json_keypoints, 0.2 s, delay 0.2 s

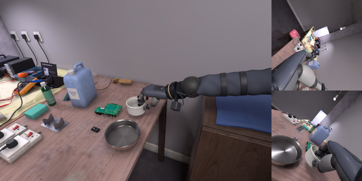R 586 -410 110, 44 -4 -90, 90 0 44, 1, tips 16 40 123, 21 58 125, 4 54 125, -13 61 121, -28 53 109. L 570 48 449, 30 -94 17, -92 -24 31, 96, tips 15 12 123, 21 -106 124, 4 -106 125, -13 -107 122, -28 -104 102. Camera 382 35 492, 40 -75 -52, -90 -43 -7
{"right": {"points": [533.2, -404.7, 217.1, 576.7, -410.0, 104.9, 595.8, -410.0, 114.3], "thumb": [16.1, 39.9, 123.5], "index": [21.0, 58.1, 125.1], "middle": [4.3, 54.3, 124.8], "ring": [-12.6, 61.0, 121.4], "little": [-27.9, 53.4, 109.3]}, "left": {"points": [533.2, 160.7, 429.1, 516.3, 34.3, 467.7, 622.8, 62.1, 431.3], "thumb": [15.0, 12.0, 123.1], "index": [21.1, -105.6, 124.2], "middle": [4.0, -106.2, 125.3], "ring": [-12.6, -106.9, 121.5], "little": [-28.2, -104.4, 102.2]}}

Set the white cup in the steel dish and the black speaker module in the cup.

{"right": {"points": [543.4, -331.0, 215.7, 587.4, -324.5, 103.8, 604.8, -320.1, 112.7], "thumb": [16.4, 56.2, 116.5], "index": [20.5, 47.8, 121.2], "middle": [4.2, 49.0, 122.1], "ring": [-12.5, 59.1, 120.8], "little": [-27.9, 53.4, 109.4]}, "left": {"points": [533.3, 161.2, 429.1, 516.3, 34.7, 467.7, 622.9, 62.6, 431.3]}}
